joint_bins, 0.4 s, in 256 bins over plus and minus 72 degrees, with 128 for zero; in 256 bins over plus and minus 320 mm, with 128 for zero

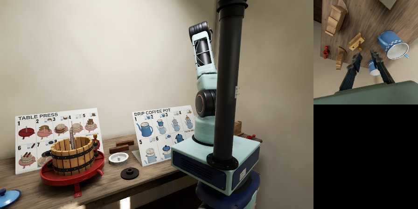R joints 36 29 -31 106 29 31 -22, 302 -492 196, 15 -29 -94, 89 46 0, 36. Torso joints 389. Base. Camera -274 579 481, 72 -67 -19, -68 -73 -1

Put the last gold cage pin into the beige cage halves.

129 126 126 132 128 127 130 67 128 128 128 128
